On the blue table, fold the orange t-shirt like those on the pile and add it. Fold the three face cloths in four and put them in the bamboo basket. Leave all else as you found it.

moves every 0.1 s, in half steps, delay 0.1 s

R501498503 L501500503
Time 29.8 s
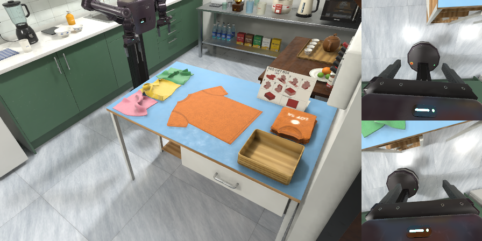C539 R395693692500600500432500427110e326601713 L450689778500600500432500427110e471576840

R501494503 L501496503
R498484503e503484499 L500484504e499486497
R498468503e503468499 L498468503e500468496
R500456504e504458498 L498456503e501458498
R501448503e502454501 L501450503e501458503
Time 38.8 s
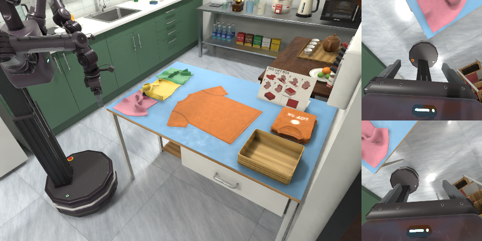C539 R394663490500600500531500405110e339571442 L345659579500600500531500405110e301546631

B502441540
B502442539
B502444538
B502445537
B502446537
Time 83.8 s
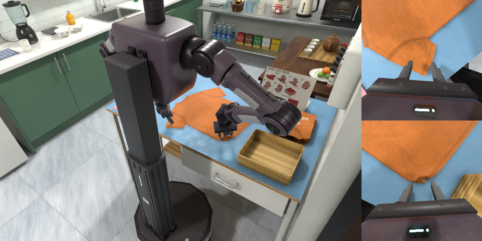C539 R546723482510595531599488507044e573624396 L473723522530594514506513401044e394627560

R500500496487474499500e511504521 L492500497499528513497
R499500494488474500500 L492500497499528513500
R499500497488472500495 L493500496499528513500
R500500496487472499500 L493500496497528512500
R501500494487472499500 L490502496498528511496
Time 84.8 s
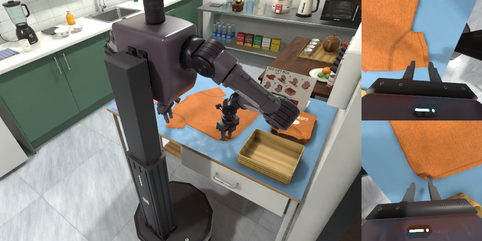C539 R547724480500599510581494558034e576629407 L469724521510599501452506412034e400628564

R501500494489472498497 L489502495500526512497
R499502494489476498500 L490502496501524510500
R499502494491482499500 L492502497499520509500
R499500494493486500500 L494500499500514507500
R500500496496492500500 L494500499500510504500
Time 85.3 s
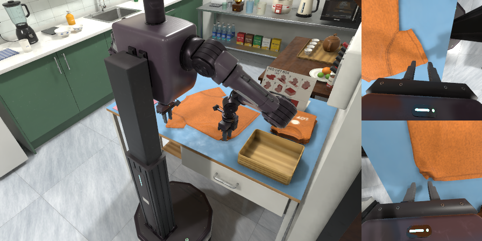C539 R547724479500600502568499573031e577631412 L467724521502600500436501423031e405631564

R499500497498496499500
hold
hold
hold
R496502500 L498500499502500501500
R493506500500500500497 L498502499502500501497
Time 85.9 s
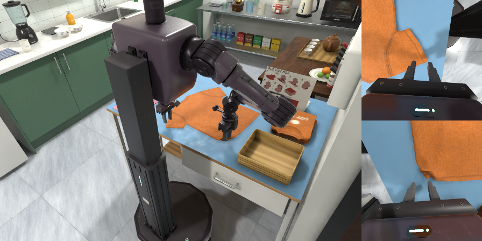C539 R547725479500600500566500575031e577632413 L466724521500600500434500425031e406632564

R489512498 L500504500
R489516498 L500506500
R489518498 L498506499
R492518497 L498506499
R496522500 L500508500
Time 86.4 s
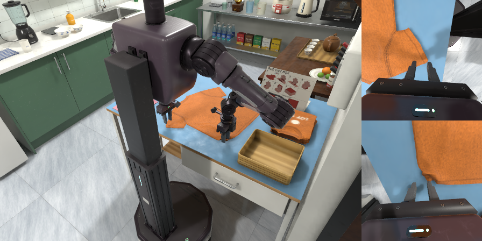C539 R545729479500600500566500575028e575634414 L467726521500600500434500425028e407633564

R498524499 L500508500
R498520499 L500508500
R498514496 L498508499
R497508486 L498508499
R496502476 L498508499
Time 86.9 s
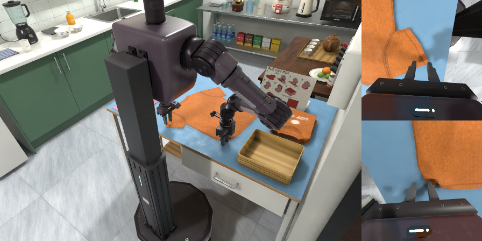C539 R545734479500600500566500575028e574636414 L467728521500600500434500425028e407633564

R494502468498500499500
R494502468 L501502498
R496502472 L501504498
R497502479 L500504500
R497494486 L498504499
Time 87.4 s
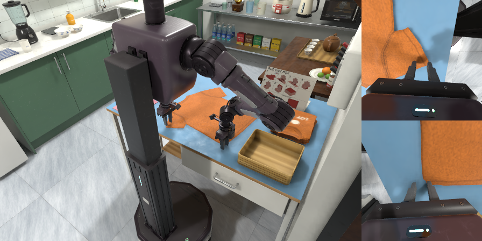C539 R543734472500600500566499575028e574632409 L467730521500600500434500425028e407634563

R498486492 L498504499
R501486498 L498504499
R501492503 L500504500
R502496508 L500504500
R506498513 L498504499
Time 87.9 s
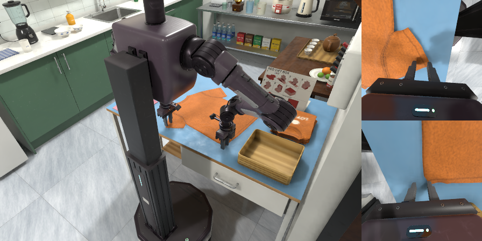C539 R543732471500600500566500575028e575632408 L467731521500600500434500425028e407634563

R510500518
R511500521 L498502499
R511500521
R509500520
R507500516
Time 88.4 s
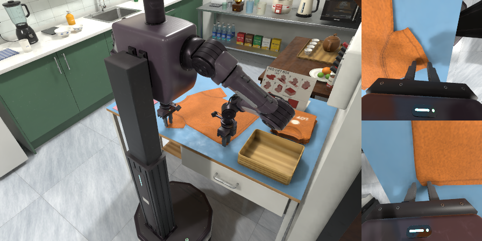C539 R546732477500600500566500575028e575634413 L467732521500600500434500425028e407634563

R505500510
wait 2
R498498499
hold
R497500501
R499502506 L500502500
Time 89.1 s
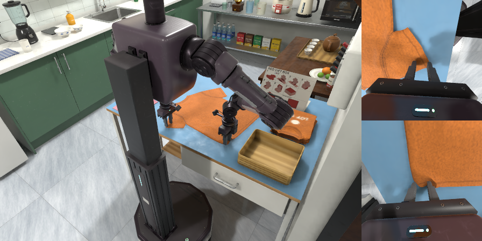C539 R548732479500600500566500575028e575635414 L467732521500600500434500425028e407634563

R501504510 L500504500
R503504511 L498506499
R501506510 L498508499
R499506506 L498506499
R499504502 L498504499
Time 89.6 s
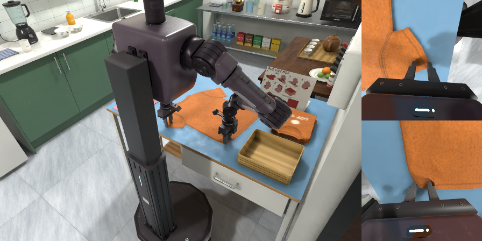C539 R548733482500600500566500575028e574636416 L467733521500600500434500425028e408635563

R499502497
R499502497 L498502499
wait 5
R499504497
hold
hold
R499502497500500500493 L498502499502500501493
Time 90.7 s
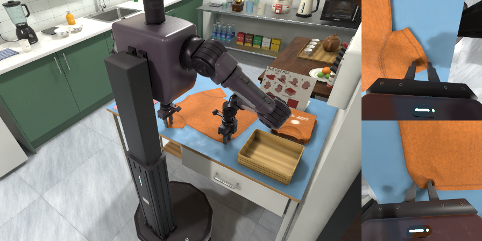C539 R548734482500600500566500575028e574636416 L467734521500600500434500425028e408635563

R501504498 L500502500
R502504501499500502490 L501502503500500500490
R503502502 L502502504
R502504501498500499492 L504502505500500500490
R502504501 L502502504500500500490
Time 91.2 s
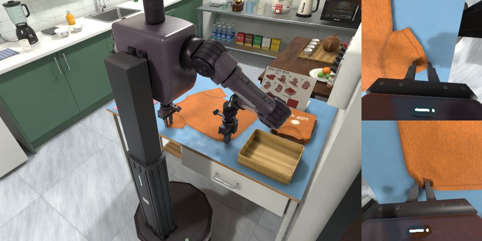C539 R549734483500600500566500575012e574636417 L468734522500600500434500425018e408635563

R502504501500500500497 L502502504
L502502504
R503504499499500502497 L502502504500498500491
R503504502 L502502504500500500496
R503504502498500499500 L503502502
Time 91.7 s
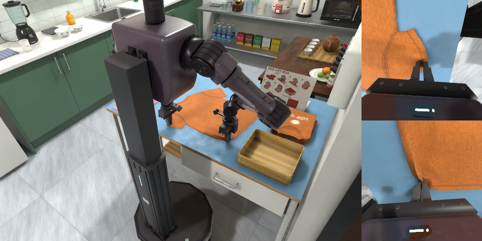C539 R549734483499600500566500575003e575636417 L468734523500600500434500425004e408635563

R503504502 L503504502502500501495
R503504502 L502504504
hold
L501502503
R501502498
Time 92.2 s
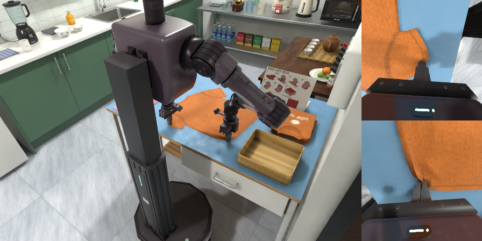C539 R550734484500600500566500575003e575637418 L469734523499600500434500425000e409635563

hold
hold
L500504500
hold
R498504499
L500502500
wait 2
L500496500498500499511
L500492500498500499540
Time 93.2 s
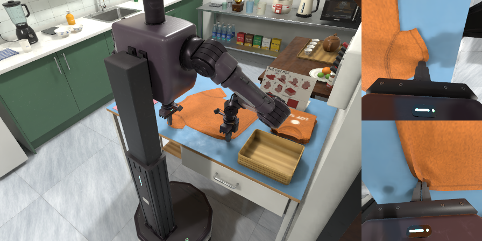C539 R550734484500600500566500575003e575637418 L469734523499600500434500425000e409635563

L500490500501500498540
L501490498501500498540
L499494494500500500540
L499498494500500500538
hold
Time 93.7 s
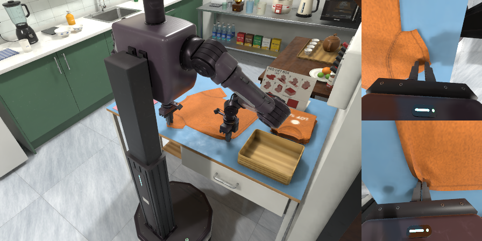C539 R550734484500600500566500575003e575637418 L469732523500600500434500425029e408635563

hold
L498500499
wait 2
L502502504
L507504507
L507506507
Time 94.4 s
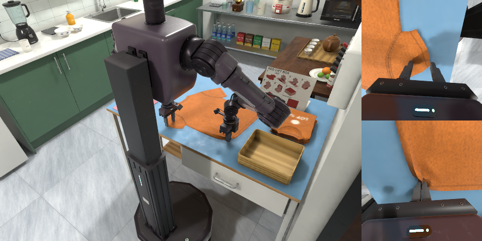C539 R550734484500600500566500575003e575637418 L470732524500600500434500425046e409635563

L506506506
L502506504
L500504500
hold
hold
